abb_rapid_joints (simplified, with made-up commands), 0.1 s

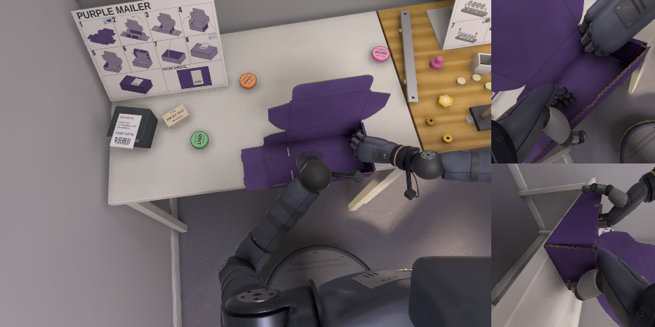R joints 58 52 -103 111 -12 -25 21, 499 -121 844, 73 -3 -69, 6 100 2, 4, tips 14 37 123, 20 55 124, 3 56 126, -12 58 122, -28 59 109. L joints 13 13 -42 116 5 -95 34, 411 43 845, -19 3 -98, -96 19 20, 63, tips 15 -7 124, 22 -84 126, 4 -86 126, -12 -86 122, -28 -89 109. Torso joints 750. Base. Camera 137 198 1772, 35 4 -94, -11 -99 -8
T_ROB_R: MoveAbsJ [58.3,51.7,-102.9,111.4,-12.2,-24.7,21.0], v10, fine, tool0;
T_ROB_R: g_MoveTo 3.9;
T_ROB_R: Set_thumb [13.9,36.9,122.9];
T_ROB_R: Set_index [20.1,55.3,123.7];
T_ROB_R: Set_middle [3.3,56.3,125.6];
T_ROB_R: Set_ring [-12.1,57.6,121.5];
T_ROB_R: Set_little [-27.7,58.8,108.8];
T_ROB_L: MoveAbsJ [13.3,12.7,-41.8,115.7,5.2,-94.9,34.2], v10, fine, tool0;
T_ROB_L: g_MoveTo 62.5;
T_ROB_L: Set_thumb [14.8,-7.2,124.0];
T_ROB_L: Set_index [21.7,-83.9,125.8];
T_ROB_L: Set_middle [3.8,-85.7,125.5];
T_ROB_L: Set_ring [-12.3,-85.8,121.9];
T_ROB_L: Set_little [-27.9,-88.8,109.4];
Set_torso [749.9];
Set_base [0.0,0.0,0.0];

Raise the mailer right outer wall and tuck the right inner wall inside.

T_ROB_R: MoveAbsJ [51.5,52.7,-96.7,108.9,-21.1,-18.6,24.3], v300, fine, tool0;
T_ROB_R: g_MoveTo 0.4;
T_ROB_R: Set_thumb [19.0,65.0,109.8];
T_ROB_R: Set_index [19.9,43.5,118.8];
T_ROB_R: Set_middle [4.2,45.6,120.9];
T_ROB_R: Set_ring [-11.7,53.4,120.2];
T_ROB_R: Set_little [-27.5,59.3,108.7];
T_ROB_L: MoveAbsJ [13.0,12.7,-41.9,114.1,5.2,-93.4,34.1], v80, fine, tool0;
T_ROB_L: g_MoveTo 64.3;
T_ROB_L: Set_thumb [15.2,-6.8,124.2];
T_ROB_L: Set_index [21.5,-85.2,125.0];
T_ROB_L: Set_middle [4.2,-89.0,125.4];
T_ROB_L: Set_ring [-12.2,-86.0,121.9];
T_ROB_L: Set_little [-27.8,-90.7,108.4];
Set_base [0.1,0.0,0.0];
